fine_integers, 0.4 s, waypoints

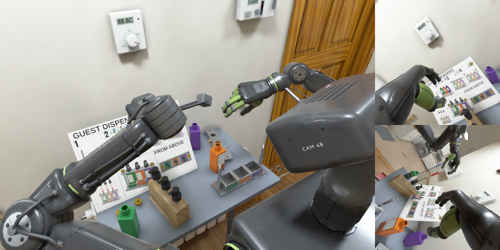R 452 -158 1196, 48 31 -82, -2 94 34, 64, tips 15 7 124, 24 86 125, 6 87 125, -10 40 66, -22 39 60. L 443 143 1269, 43 -7 -90, -90 -1 -43, 43, tips 15 -18 124, 24 -76 125, 6 -76 125, -10 -40 66, -21 -39 59. Base. Camera -63 295 1625, 73 -37 -58, -48 -87 -4
45234,-15793,119623,854,25995,4662,6436,1533,690,12408,2359,8599,12536,610,8653,12542,-999,4022,6604,-2157,3906,5978,44305,14287,126881,-19924,20107,-5318,4334,1479,-1777,12426,2355,-7608,12535,609,-7615,12542,-1001,-4019,6592,-2103,-3865,5926,0,0,0

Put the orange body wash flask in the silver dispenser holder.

49547,-11845,108248,-1666,26283,526,6419,1538,685,12409,2356,8615,12536,606,8668,12545,-1048,4009,6551,-2125,3973,5936,44281,14387,126889,-19923,20110,-5338,4353,1541,-1772,12409,2355,-7627,12538,605,-7631,12478,-1011,-4063,6643,-2071,-3865,5932,1,17,0
